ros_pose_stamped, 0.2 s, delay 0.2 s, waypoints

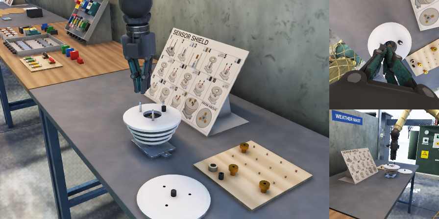R 618 -310 201, 1 -5 -100, 21 -98 5, 7. Camera -136 -812 555, 78 45 -43, 49 -87 0
pose: {position: {x: 0.6179, y: -0.3096, z: 0.2009}, orientation: {x: 0.994, y: 0.104, z: 0.000, w: 0.026}}
gripper: {position: 0.0068}

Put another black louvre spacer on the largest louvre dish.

pose: {position: {x: 0.6201, y: -0.2985, z: 0.1750}, orientation: {x: 0.994, y: 0.104, z: 0.002, w: 0.024}}
gripper: {position: 0.0000}
